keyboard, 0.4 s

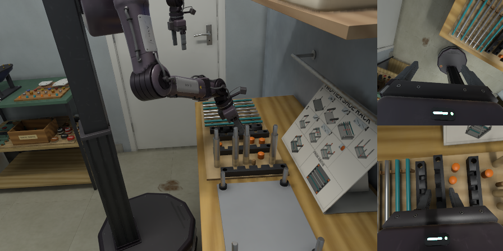R 172 570 959, 48 88 2, 2 1 -100, 44. L -70 300 1338, 0 100 0, 39 0 -92, 110. Base. Camera 634, -4 49 87, 100 8 0

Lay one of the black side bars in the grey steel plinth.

R> f7
